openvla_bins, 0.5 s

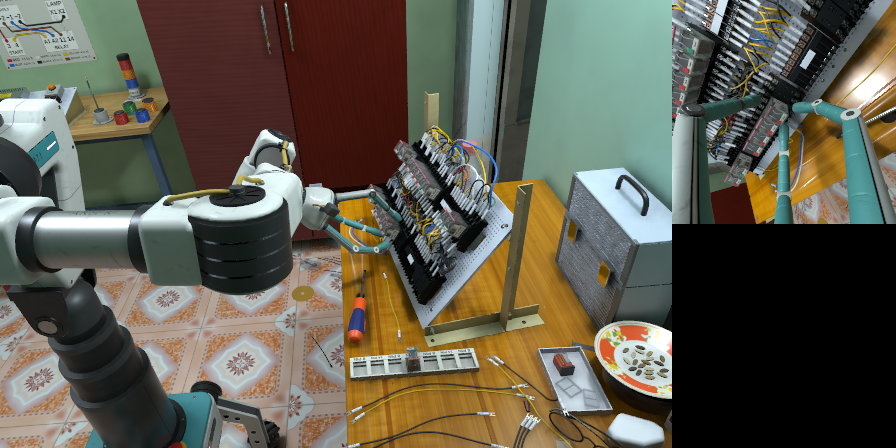R 101 21 972, 84 32 43, -50 77 41, 43, tips 0 -43 199, 17 10 199, -17 10 199. Base. Camera 672, -11 -81 -57

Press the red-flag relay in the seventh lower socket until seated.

109 140 134 127 132 132 62 128 128 128 128 128 128 128 128 128 128 128 128
